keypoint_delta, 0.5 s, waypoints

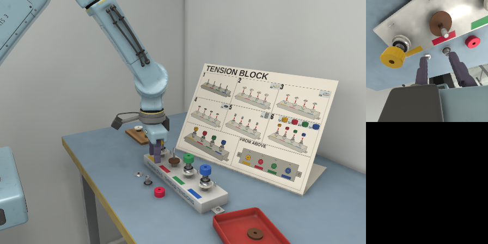R -81 357 757, -1 100 0, 34 0 -94, 40. Camera 427, 0 34 94, 100 0 0

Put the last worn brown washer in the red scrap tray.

R554511503505500502496500499
